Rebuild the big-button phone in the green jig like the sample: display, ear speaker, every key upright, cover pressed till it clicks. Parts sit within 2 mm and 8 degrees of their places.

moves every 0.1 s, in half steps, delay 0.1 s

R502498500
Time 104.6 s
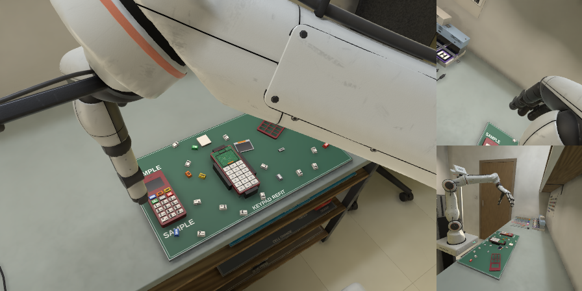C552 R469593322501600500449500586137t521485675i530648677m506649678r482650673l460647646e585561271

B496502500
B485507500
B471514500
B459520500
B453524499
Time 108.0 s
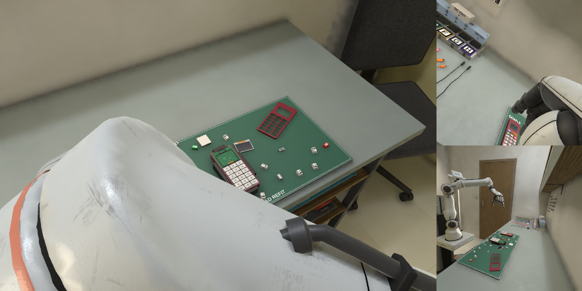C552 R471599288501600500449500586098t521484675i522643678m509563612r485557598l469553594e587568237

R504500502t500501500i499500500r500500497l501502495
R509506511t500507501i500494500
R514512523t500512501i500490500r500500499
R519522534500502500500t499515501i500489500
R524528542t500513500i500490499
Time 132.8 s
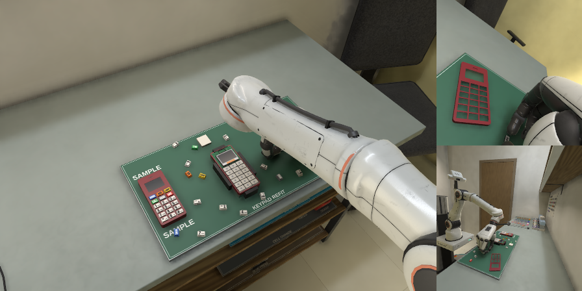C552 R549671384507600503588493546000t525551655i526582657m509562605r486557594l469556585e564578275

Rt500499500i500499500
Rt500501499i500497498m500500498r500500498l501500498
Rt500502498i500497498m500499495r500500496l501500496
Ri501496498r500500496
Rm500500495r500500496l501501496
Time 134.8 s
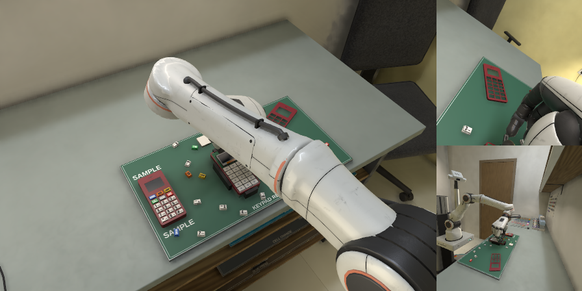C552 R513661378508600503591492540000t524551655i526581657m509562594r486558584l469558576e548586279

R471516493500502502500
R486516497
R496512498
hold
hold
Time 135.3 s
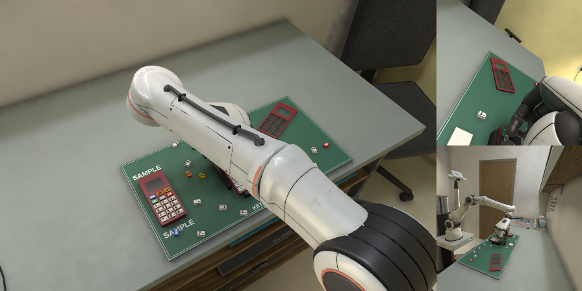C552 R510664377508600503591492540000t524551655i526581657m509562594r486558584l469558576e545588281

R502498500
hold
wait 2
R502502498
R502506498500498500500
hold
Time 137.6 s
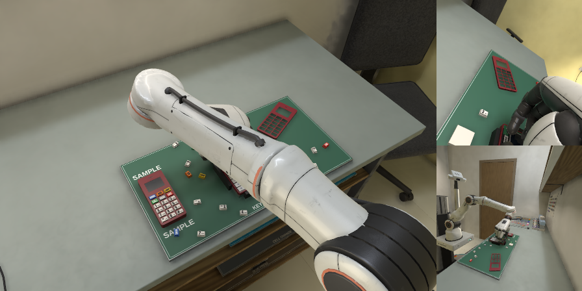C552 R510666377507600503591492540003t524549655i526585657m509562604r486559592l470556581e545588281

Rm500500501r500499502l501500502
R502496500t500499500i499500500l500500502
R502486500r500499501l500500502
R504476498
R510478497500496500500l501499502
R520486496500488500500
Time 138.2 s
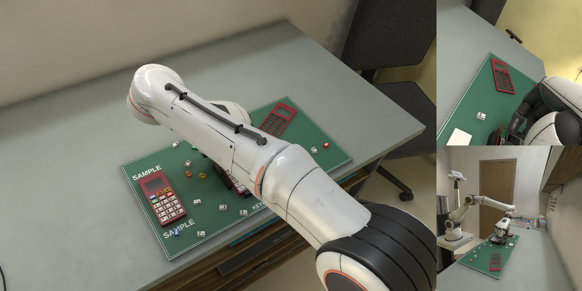C552 R511662377507600503591492541004t524548655i525585657m509561605r486557594l470556584e546587280

R538490496500476500500
R558490494500466500500
R576492492500454502500
R590492491500446502500
R595494489500442502500
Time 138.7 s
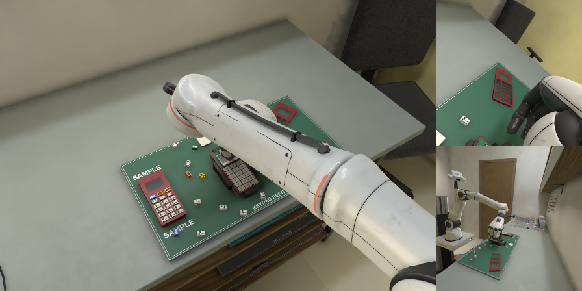C552 R527661376506600504570493571004t524548655i525585657m509561605r486557594l470555585e563574265

R595496489502440500500
R596496491502440500500
R593498489502442502500i501500500
R579498490502450502500
R566498493502460500500
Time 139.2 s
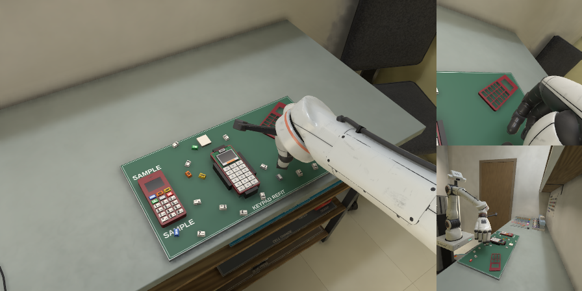C552 R550661373502600506523494597004t524548655i526586657m509561605r486557594l470555585e581568244

R560500496502464500500i499500500
R554504497502468500500
R548512495502472500500
R542516496500476502500
R538522496500480502500
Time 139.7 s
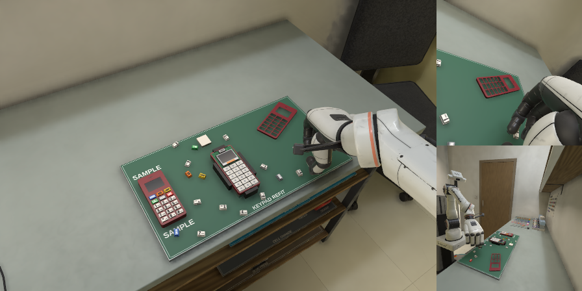C552 R565664372500600507492493599004t524548655i525586657m509562605r486557594l470555585e583568239

R530526499500482500500
R520526498500488500500
R512518499
R504510500502498500500
hold
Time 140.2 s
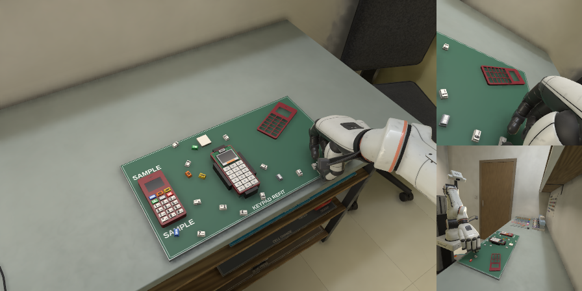C552 R568669372499600507484493598004t524548655i525586657m509562605r486557594l470555585e583568241

hold
hold
R500506498
R500512498
R500512498
R500506500
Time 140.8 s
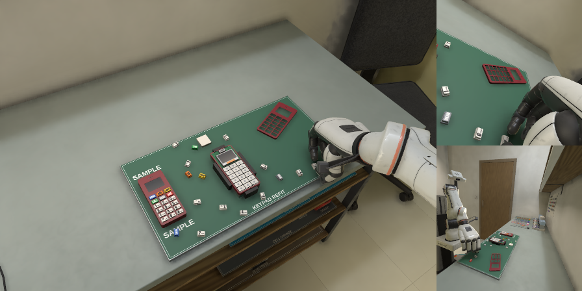C552 R568671372499600507484493598004t524548655i525586657m509562605r486557594l470555585e583568241

hold
hold
hold
Rt500505500i500495500
hold
Rt500505500i501494500
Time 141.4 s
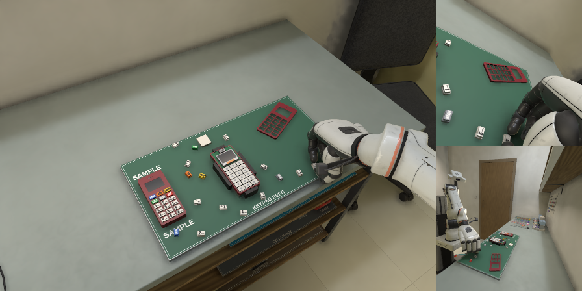C552 R568672372499600507484493598000t524552655i525583657m509561605r486557594l470555585e583568242

Rt500499499i500499499
Rt501501498i501496498m500500498r500500498l500500498
Rm500500496r500500496l500500496
Rt500503499m500500495r500500496
Rm500500495r500500496l501501496
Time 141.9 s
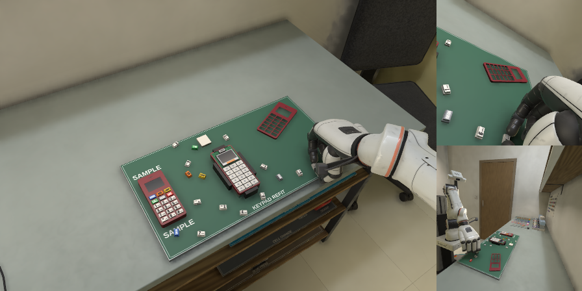C552 R568672372499600507484493598000t525550655i526581657m509562601r486557590l470555581e583568242

Rm500500496r500501496
Rm500501497l500501497
hold
R502494498t500503499i500498499r499501498
R502482498r499501499
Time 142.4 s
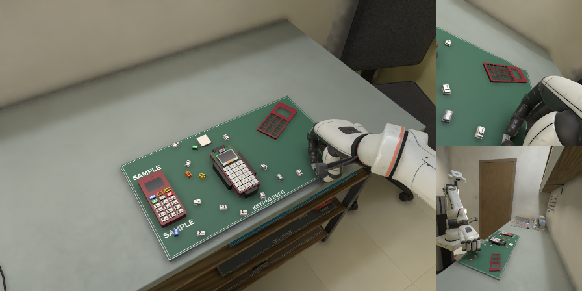C552 R568671372499600507484493598000t524551655i526582657m509562596r486558586l469557577e583568241

R498468498500504500500
R492462497500508500500
R483462492498514500500
R477468488498522500500
R473472489500526500500
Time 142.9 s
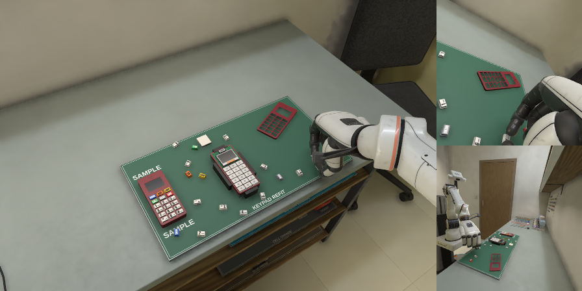C552 R565663371500600507495493600000t524551655i526582657m509562596r486558586l469557577e583568236

R469480487500528498500
R464490483498532498500
R462496484500534500500
R458498482500538500500m500500499
R447500477498548498500r500501499
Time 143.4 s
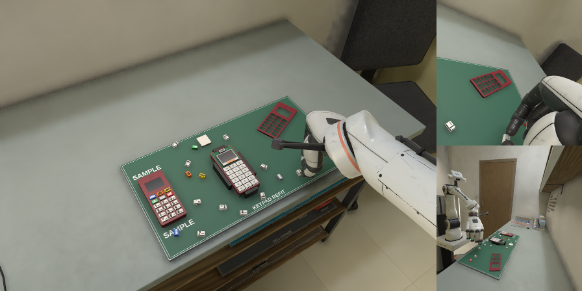C552 R554659366502600507531493595000t524551655i526582657m509563596r486558586l469557577e584568235

R439500476498556498500
R435500474498558498500
R435504472498560498500
R433506472496560498500
R437508474496556500500
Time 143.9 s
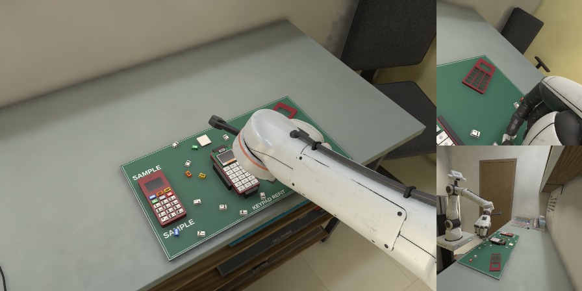C552 R539659360506600507573491568000t524551655i526582657m509562596r486559585l469557577e574569250

R445508477496548500500
R460510482496536500500
R473516487496524500500
R485518491496514500500
R493518495496508500500
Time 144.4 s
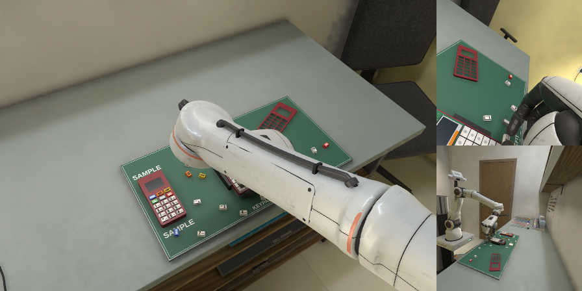C552 R529662356507600504590491542000t524551655i526582657m509562596r486559585l469557577e563573260

R498514496
R500508498
hold
hold
R502504498
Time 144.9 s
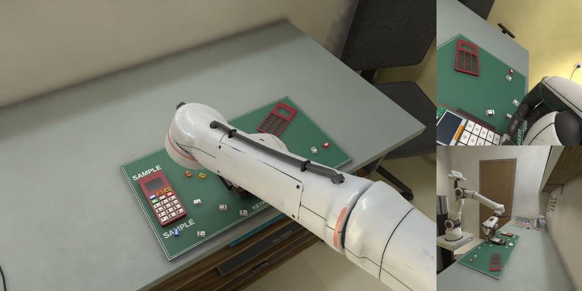C552 R529664356507600503591492541000t524551655i526582657m509562596r486559585l469557577e562573262

R504510498
R502510500
R502504500
hold
hold
hold
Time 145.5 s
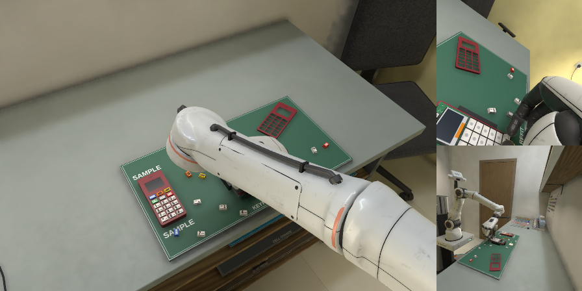C552 R529666356507600503591492541000t524551655i526582657m509562596r486559585l469557577e562574262

Rt500502499i500499499
Rt499500500i500499500
Rt500499500i500501500
Rt500498500i500502500
Rt501497500i500503500
Rt500499500m500500503r500500503l500500502
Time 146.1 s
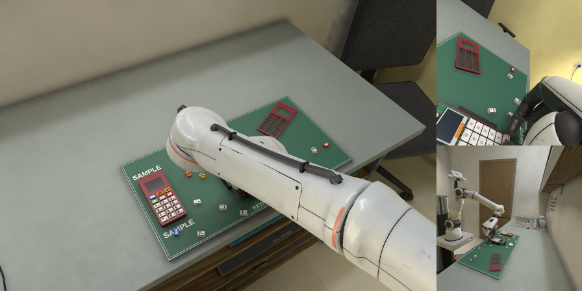C552 R529666356507600503591492541003t524549655i526584657m509562596r486559585l469557577e562574262

hold
Rm500501505r500501504l500500502
Ri500499499m500500503r500500503l500500502
Rm500500503r500500503l501500502
Rm500500503r500500503l501500502
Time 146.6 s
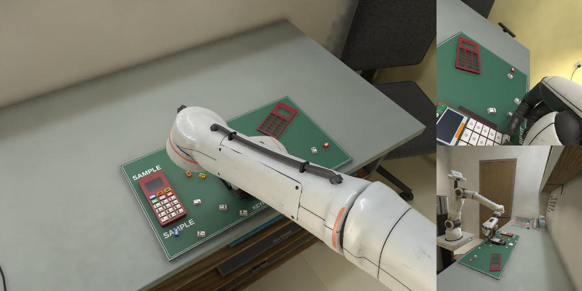C552 R529666356507600503591492541003t524549655i526584657m509562602r486559591l469557582e562574262

Rm500500503r500499502l501500502
Rm500500503r500499502l500500502
R502492500
R502482500m500500502r500499501l500499502
R500478498500498502500r500499501l501499501
R496486496500494500500l501499501
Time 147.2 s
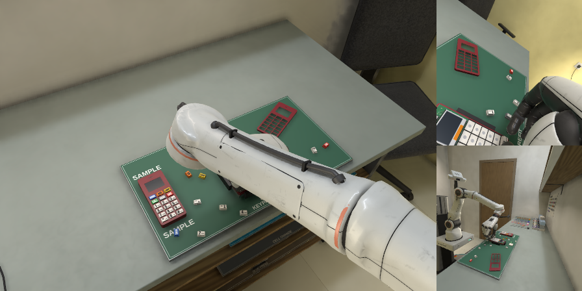C552 R529663356507600503591493542003t524549655i526584657m509562605r486557593l469556584e563573261

R487494493500484500500
R477496490500472500500
R468494485500462500500
R458494482500452500500
R454494482500444502500
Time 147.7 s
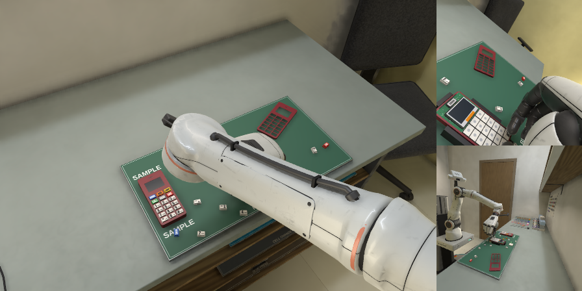C552 R521662353507600504575492566003t524549655i526584657m509562605r486557594l470555585e566571255

R452494481500442502500
R452496481500444502500
R450498481500442502500
R452498483500442504500
R452500483500442504500
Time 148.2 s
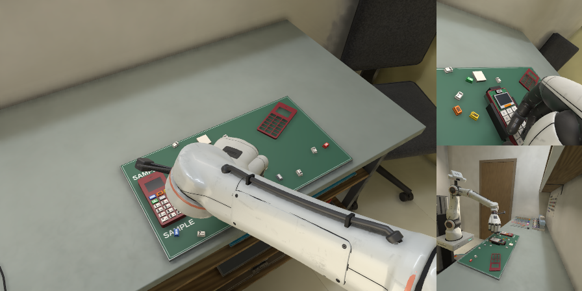C552 R507662348504600506529493595003t524549655i526584657m509562605r486557594l470555585e574569246

R456504484500448504500
R462508486500456504500
R473514489500466504500
R483524494500478504500
R492528497500488504500
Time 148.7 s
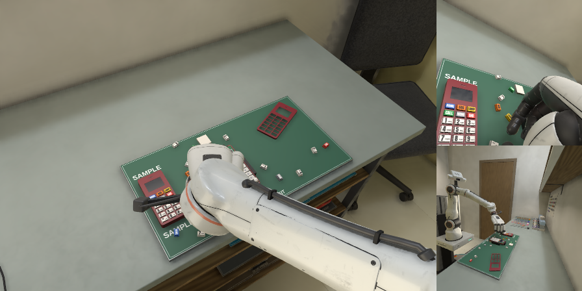C552 R498666345501600507493493600003t524549655i526584657m509562605r486557594l470555585e577568244

R496522498500494502500
R500512498500496502500
hold
hold
hold
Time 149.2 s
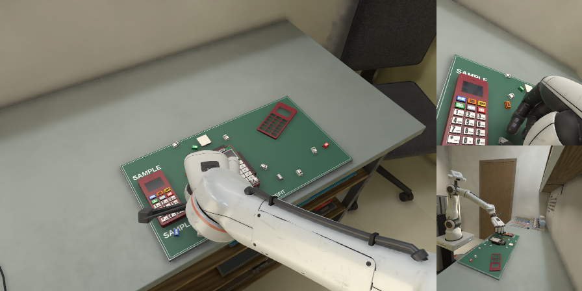C552 R497669345500600507489493599003t524549655i526584657m509562605r486557594l470555585e577568244

hold
hold
R502500502
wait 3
R502506500
R500512498
R500512498
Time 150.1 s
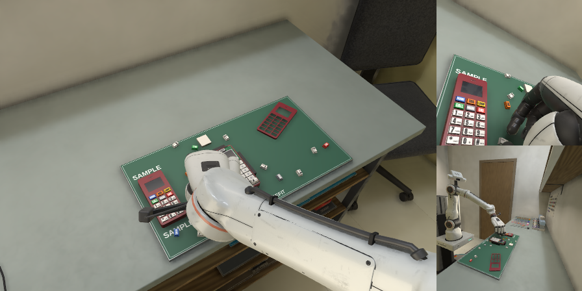C552 R497670345500600507489493599003t524549655i526584657m509562605r486557594l470555585e576568245

R502506500
hold
hold
hold
Rt500505500i500495500
hold
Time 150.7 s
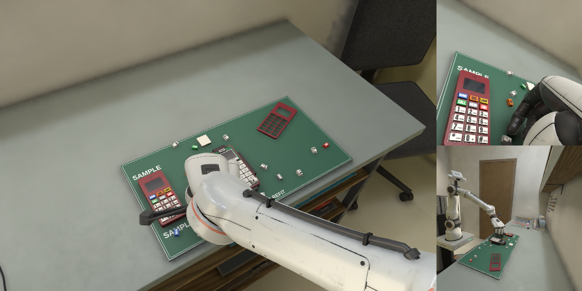C552 R497672345500600507489493599000t524552655i526582657m509562605r486557594l470555585e576568245

Rt500505500i500495500
Rt501504500i501495500
Rt500499500i500499500
Rt501501498i501497498m500500498r500500498l500500499
Rm500499495r500500496l501500496
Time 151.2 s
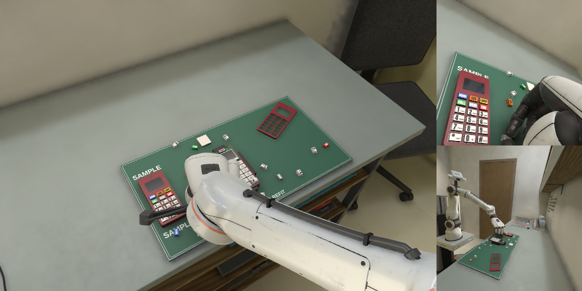C552 R497672345500600507489493599000t524553655i526579657m509562605r486557593l470555584e576568245

Rt500503498i500497498r500500496
Ri500497499m500500495r500500496l501501496
Rm500500496r500501496l500501497
Rm500500496
R502492500m500501497r499501497l500501498
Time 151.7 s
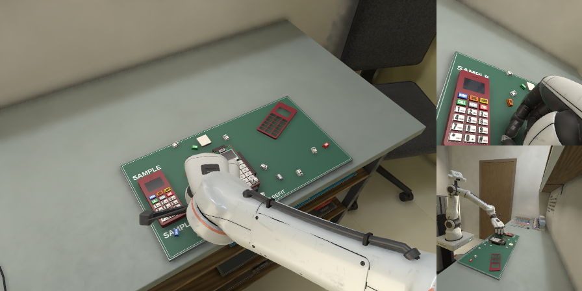C552 R497672345500600507489493599000t524553654i526579657m509562597r486558587l470556578e576568245

R502482500
R502470500500504500500
R502462500500508500500
R502466500500518500500
R504480500500530500500
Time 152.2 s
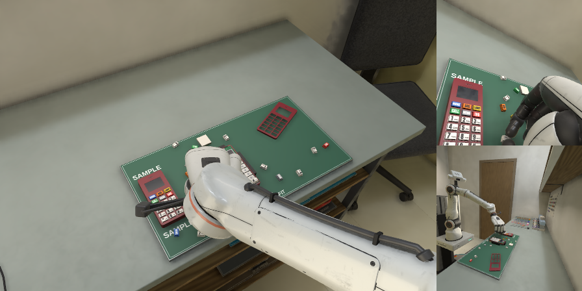C552 R497664345500600507497493600000t524553654i526579657m509563596r486558585l469557577e577568244

R506494499500544498500
R508500501500556498500
R506500501500562498500
R506500503498564498500
R508500503498564498500
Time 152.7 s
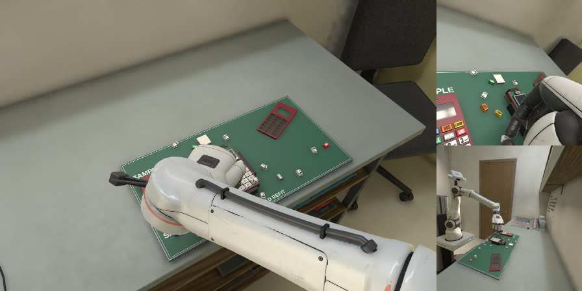C552 R499663346503600507546493588000t524553654i526579657m509563596r486558585l469557577e566570251

R508502501500562498500
R506502501500564498500
R506502503498564498500
R509502505498562498500
R509502505498564498500
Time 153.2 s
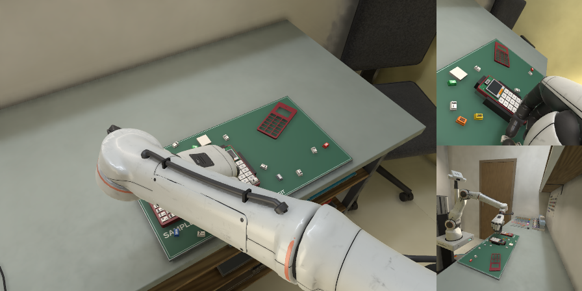C552 R501663346506600504591493542000t524553654i526579657m509563596r486558585l469557577e551578263

R508508503498560498500
R506518503498550498500
R506526501498538498500
R506532501498526500500
R504528500500514500500
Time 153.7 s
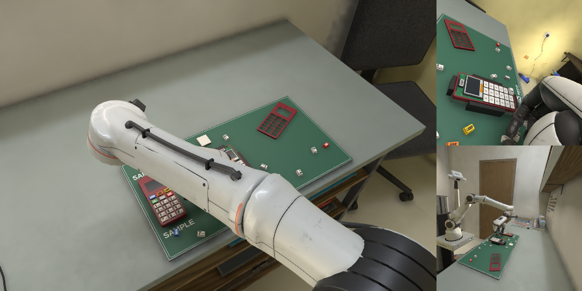C552 R502668347507600501599493507000t524553654i526579657m509563596r486558585l469557577e542586273

R502518500500506500500
R502510500
R504504502500502500500
R504502500
hold
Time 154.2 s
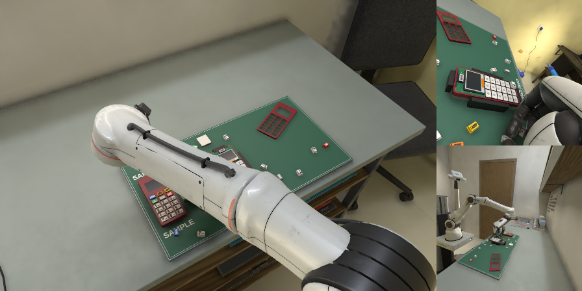C552 R502671347508600501600492503000t524553654i526579657m509563596r486558585l469557577e541587275

hold
hold
Rt501503499r500501499
Rt500501500i500498499
Rt500499500i500501500r500499500
Rr500499500
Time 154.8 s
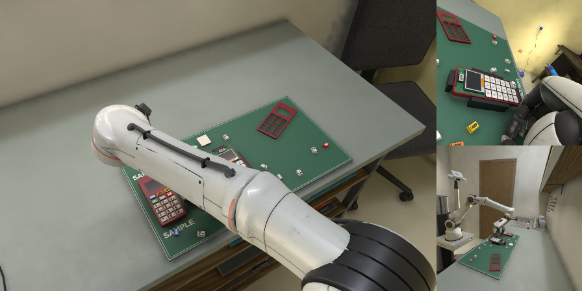C552 R502671347508600500600492503000t524553655i526579657m509563596r486558585l469557577e541587275

Rt500498500i500502500
Rt500497500i499503500m500500501r500500501
Ri499504500m500499504r500500503l500499502
Rm500498505r500501505l500500504
Rm500498505r500501505l500500504
Rm499500503r500500503
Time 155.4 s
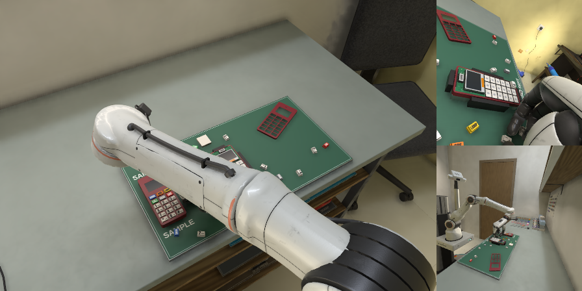C552 R502671347508600500600492503002t524549654i525584657m509561601r486558590l469557581e541587275

Rm499500503r500500503l500500502
Rt501500500m500501503r500499502
Rm500501503r500499502l501499502
Ri500500499
R502490500t500499500r500500501
R502480500l501499501
R502468500500496502500
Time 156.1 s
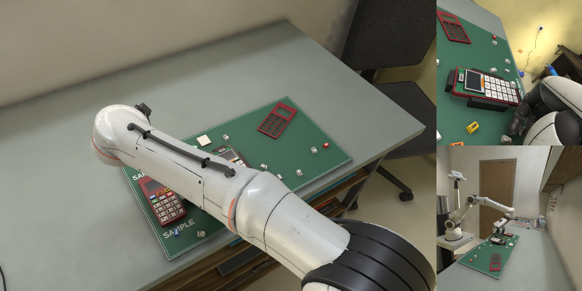C552 R502670347508600500600492503004t524549654i525585657m509562605r486557594l470556584e541587274

R502462500500492500500
R504468498500482500500
R504484500500470500500
R504492500500458500500
R502496500500446500500
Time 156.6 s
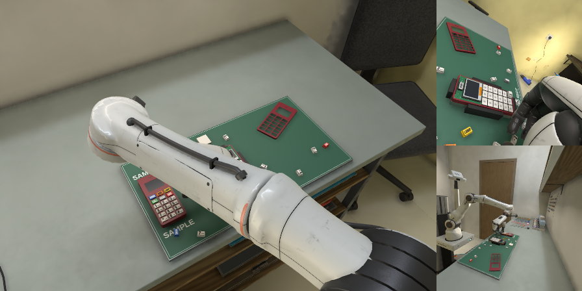C552 R502664347507600501596493526004t524548654i525585657m509562605r486557594l470555585e546582269

R504496498502442500500
R504498500502440502500
R504498500502440502500
R504498500500440502500
R504496500500440502500
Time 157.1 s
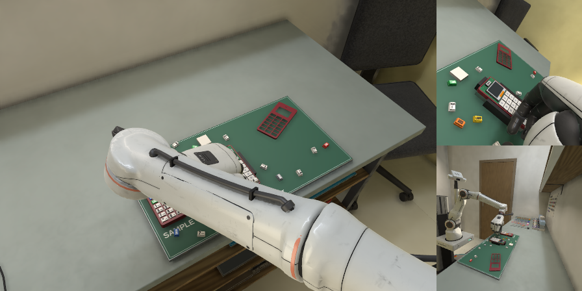C552 R503664348506600504572493569004t524548654i525585657m509562605r486557594l470555585e559573257

R504496502502440502500
R504496500502440502500
R504496500502440502500
R504498502502446502500
R504500502502454502500
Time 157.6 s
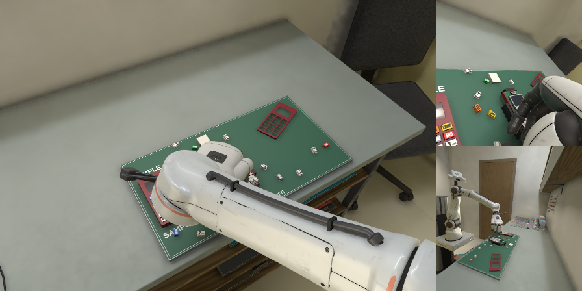C552 R503664348503600506524493597004t524548654i525585657m509562605r486557594l470555585e574569246

R504510500500466502500
R502520500500478502500
R502524502500486502500
R502520500
R502512498500498502500
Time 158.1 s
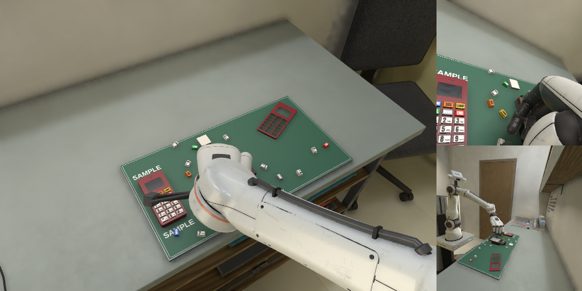C552 R503668348501600507499493600004t524548654i525585657m509562605r486557594l470555585e577568244

R502504500
hold
hold
R502500500
R502506500
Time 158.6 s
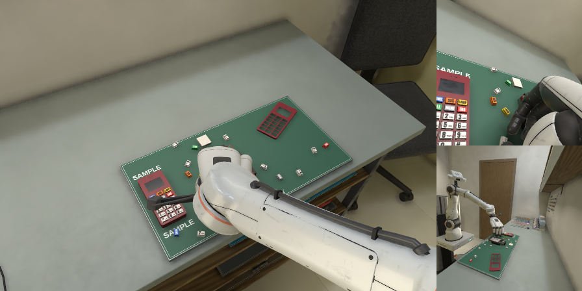C552 R503669348500600507499493600004t524548654i525585657m509562605r486557594l470555585e577568244

R502510500
R502510500502500500500
R502506498
hold
hold
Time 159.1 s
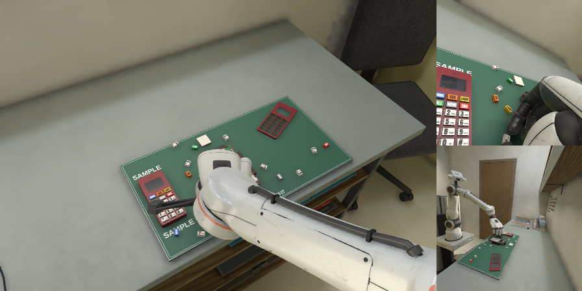C552 R503672348501600508499492600004t524548654i525585657m509562605r486557594l470555585e576568245

R500498500
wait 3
Rt500505500i501495500
hold
Ri500495500
Rt500500499i500499499
R502500500t500502498i500497498m500500498r500500497l500501498
